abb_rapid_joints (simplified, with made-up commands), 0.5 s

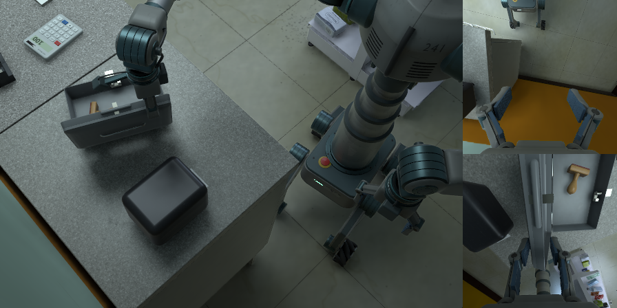R joints 122 49 -110 72 -74 98 57, 565 -388 206, -1 -2 -100, -58 -81 2, 38. L joints 127 35 -102 91 -63 97 -125, 496 165 257, 0 0 -100, 0 100 0, 96. Torso joints 312. Base. Camera 947 104 1199, -36 -24 -90, -60 80 2
T_ROB_R: MoveAbsJ [122.2,48.8,-109.5,72.4,-74.3,98.2,57.0], v10, fine, tool0;
T_ROB_R: g_MoveTo 38.2;
T_ROB_L: MoveAbsJ [127.2,35.1,-102.3,91.3,-63.1,96.8,-125.0], v10, fine, tool0;
T_ROB_L: g_MoveTo 96.0;
Set_torso [312.1];
Set_base [0.0,0.0,0.0];

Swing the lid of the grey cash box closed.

T_ROB_R: MoveAbsJ [122.5,71.7,-104.7,83.0,-71.4,90.5,48.0], v300, fine, tool0;
T_ROB_R: g_MoveTo 52.0;
T_ROB_L: MoveAbsJ [127.2,35.0,-102.3,91.2,-63.1,96.8,-125.1], v10, fine, tool0;
Set_base [0.1,-0.1,0.0];
